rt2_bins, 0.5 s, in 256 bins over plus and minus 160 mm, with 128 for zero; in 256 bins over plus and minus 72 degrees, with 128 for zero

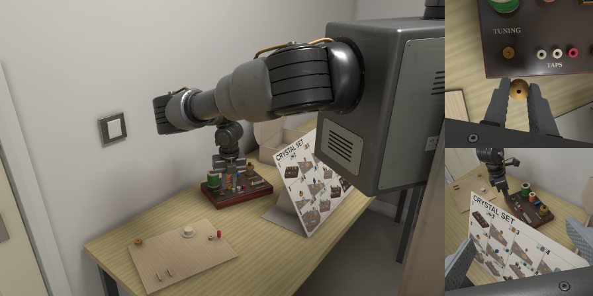R 494 -161 401, 25 80 -54, 97 -21 14, 110. L 551 238 97, 13 -2 -99, -11 -99 0, 22. Base. Camera -420 532 709, 87 -25 -42, -29 -96 -3

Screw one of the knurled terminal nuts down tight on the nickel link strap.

0 128 128 128 128 128 128 0 157 71 123 129 137 95 217 128 128 128
